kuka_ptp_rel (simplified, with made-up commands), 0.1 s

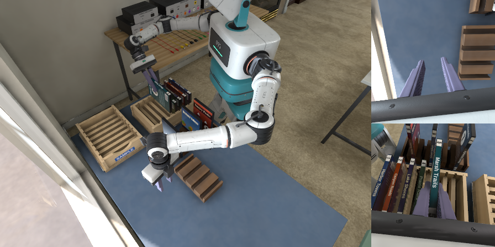R joints 73 41 -71 89 -62 80 -69, 442 -71 958, -27 63 -72, 92 39 0, 14. L joints 99 55 -104 69 -83 86 -46, 538 440 928, 0 0 -100, -85 -52 0, 38. Torso joints 354. Base. Camera 565 794 1693, -20 -61 -77, -95 32 -1

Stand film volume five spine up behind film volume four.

R: PTP_REL {A1 -0.40, A2 -0.02, A3 -0.10, A4 -0.10, A5 -0.23, A6 -0.25, A7 -0.33}
R: GRIP(9.7)
